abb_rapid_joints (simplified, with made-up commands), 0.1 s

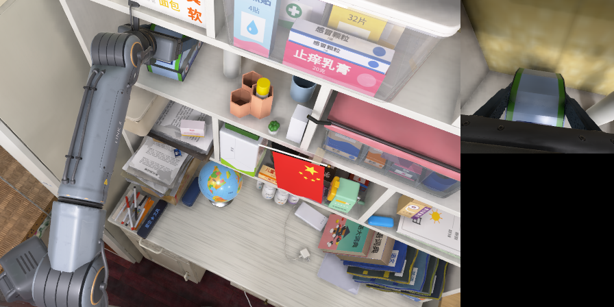R joints -76 20 54 -10 53 12, 242 763 1580, 32 74 -59, 92 -40 0, 95. Torso joints 730. Camera 328 41 2314, 4 46 -89, 100 -7 1
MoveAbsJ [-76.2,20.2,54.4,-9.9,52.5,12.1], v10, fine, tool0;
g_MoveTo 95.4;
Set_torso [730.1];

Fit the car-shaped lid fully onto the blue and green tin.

MoveAbsJ [-76.0,20.3,54.7,-9.8,52.0,12.1], v20, fine, tool0;
g_MoveTo 85.6;
